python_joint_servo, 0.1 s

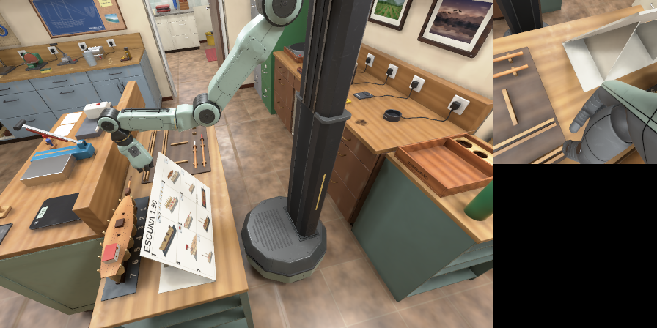R joints 6 35 63 -1 -104 -123, 658 -112 144, 19 -54 -82, -42 71 -57, 5, tips 20 39 148, 21 74 150, 8 53 90, -14 48 79. Torso joints 782. Base. Camera 373 736 796, -15 -72 -68, -96 27 -7
arm.servo_j([0.108, 0.614, 1.105, -0.020, -1.822, -2.149])
arm.gripper.move(0.005)
arm.move_thumb(0.020, 0.039, 0.148)
arm.move_index(0.021, 0.074, 0.150)
arm.move_middle(0.008, 0.053, 0.090)
arm.move_ring(-0.014, 0.048, 0.079)
torso.move(0.782)
base.move(0.000, 0.000, 0.000)

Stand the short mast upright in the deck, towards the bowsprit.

arm.servo_j([0.187, 0.597, 1.136, 0.092, -1.850, -1.991])
arm.move_thumb(0.019, 0.039, 0.148)
arm.move_middle(0.007, 0.053, 0.089)
